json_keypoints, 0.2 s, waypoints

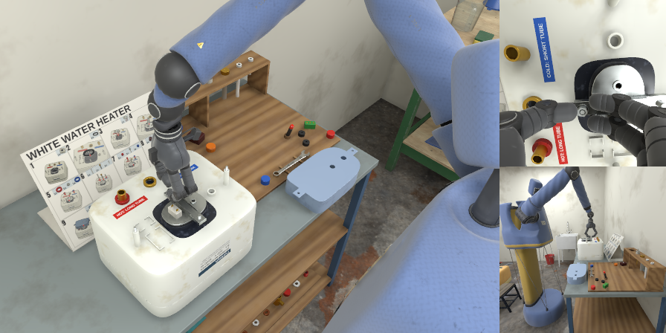R 671 86 240, 1 0 -100, -100 8 -1, 13, tips 0 -18 158, 15 17 160, -15 17 160. Base. Camera -12 527 1113, 50 -52 -70, -67 -74 7
{"arm": {"points": [670.6, 85.8, 359.7, 687.5, 84.5, 239.8, 655.0, 87.2, 239.6], "thumb": [0.0, -18.2, 158.4], "index": [15.2, 16.8, 159.6], "middle": [-15.2, 17.1, 160.4]}, "base": [0.0, 0.0, 0.000]}

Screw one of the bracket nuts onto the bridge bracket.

{"arm": {"points": [674.7, 85.8, 359.6, 690.7, 91.8, 239.7, 659.6, 80.7, 239.5], "thumb": [0.0, -18.1, 158.5], "index": [15.2, 16.6, 159.2], "middle": [-15.2, 17.2, 160.7]}, "base": [0.1, -0.2, 0.000]}
